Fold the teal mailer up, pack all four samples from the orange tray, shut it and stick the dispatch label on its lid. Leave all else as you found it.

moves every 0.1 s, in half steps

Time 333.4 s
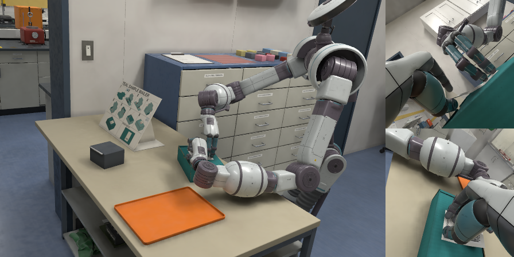C520 R535666640500600500505500400018t521539653i530577654m506577655e570626771 L511663630460546579496585448009t522464654i524424655m509446592e631670601

L463500489
L461498487
L465498488
L477498494
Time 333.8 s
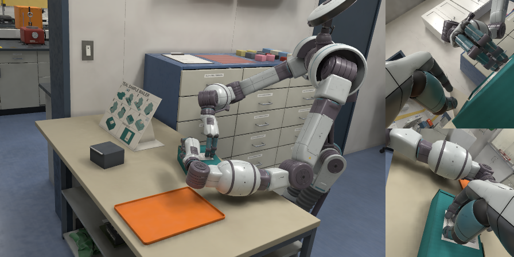C520 R535666640500600500505500400018t521539653i530577654m506577655e570626771 L503663627461546579496585448005t522460654i524424655m509446593e623666600

Rt502496501
hold
hold
L498494476499510488500
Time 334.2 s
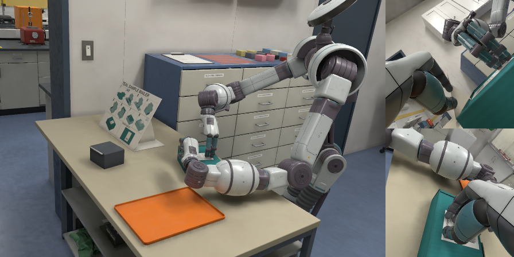C520 R535666640500600500505500400018t521539653i530577654m506577655e570626771 L502663627460547579496585448005t522460654i524424655m509446593e623666600

L501486452498522476500e460456443
L511482433496526468500
L527486432492524466500
L544488447490514477500
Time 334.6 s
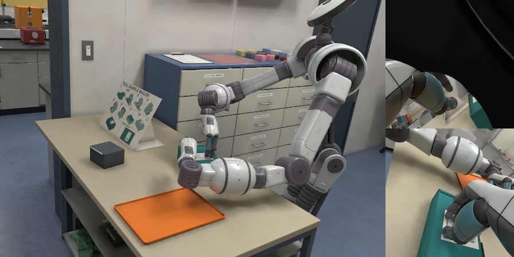C520 R535666640500600500505500400018t522539653i530577654m506577655e570626771 L506660615484554582505584446005t522460654i524424655m509446593e616657588

Ri501501501 L558494468491504489500
L563500486492498495500
L556502496494496498500
L536510499
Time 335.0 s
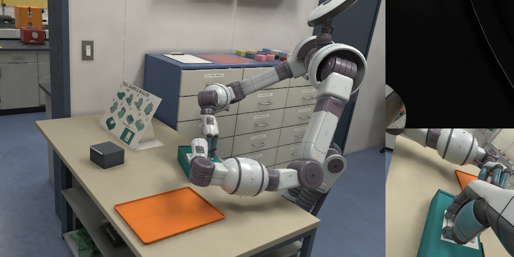C520 R535666640500600499505499400018t522539653i530577655m506577655e570626771 L519659611488560579509580440005t522460654i524424655m509446593e628659582

R500518502 L516522501500500500500
R494514496t501496502i500502500 L504528502
R485510489 L502528502
R473510484t499497501 L500518500
